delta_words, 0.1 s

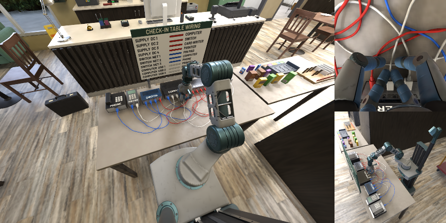R 133 688 646, -2 100 5, -89 -4 46, 18, tips 0 -25 158, 26 0 157, 0 12 158, -12 0 158. Base. Head -17 54. Camera 720, 0 81 59, 100 0 0

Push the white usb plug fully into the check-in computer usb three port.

R up 1 away 1 tipaway 0 open 9t500498500i500500500m500513498r486500499 B500500500 E500500
